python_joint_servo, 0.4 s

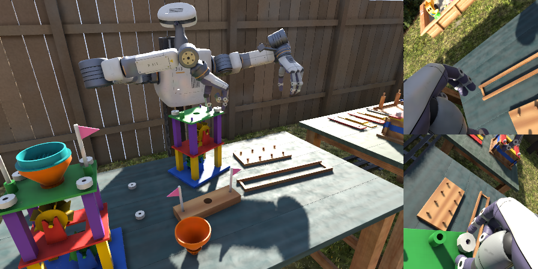R joints 99 36 -85 105 109 -62 -14, 475 -12 273, 0 0 -100, 12 99 0, 23, tips 15 20 124, 15 73 125, 6 44 74, -10 40 66, -21 39 60. L joints 123 77 -102 124 80 -78 48, 480 319 303, 0 0 -100, -100 0 0, 60, tips 15 -9 124, 24 -84 125, 6 -84 125, -10 -40 66, -22 -40 59. Torso joints 591. Base. Camera 1243 -389 529, -85 34 -40, 39 92 -4
right.servo_j([1.736, 0.629, -1.484, 1.840, 1.898, -1.082, -0.244])
right.gripper.move(0.023)
right.move_thumb(0.015, 0.020, 0.124)
right.move_index(0.015, 0.073, 0.125)
right.move_middle(0.006, 0.044, 0.074)
right.move_ring(-0.010, 0.040, 0.066)
right.move_little(-0.021, 0.039, 0.060)
left.servo_j([2.155, 1.345, -1.783, 2.157, 1.405, -1.353, 0.835])
left.gripper.move(0.060)
left.move_thumb(0.015, -0.009, 0.124)
left.move_index(0.024, -0.084, 0.125)
left.move_middle(0.006, -0.084, 0.125)
left.move_ring(-0.010, -0.040, 0.066)
left.move_little(-0.022, -0.040, 0.059)
torso.move(0.591)
base.move(0.000, 0.000, 0.000)

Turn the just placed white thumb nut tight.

right.servo_j([1.607, 0.369, -1.321, 1.422, 2.197, -1.654, -1.235])
right.move_middle(0.006, 0.044, 0.073)
right.move_ring(-0.010, 0.040, 0.065)
left.servo_j([2.161, 1.342, -1.779, 2.151, 1.413, -1.360, 0.831])
left.move_index(0.024, -0.085, 0.125)
left.move_middle(0.006, -0.085, 0.125)
left.move_ring(-0.010, -0.040, 0.065)
left.move_little(-0.021, -0.040, 0.059)
torso.move(0.587)
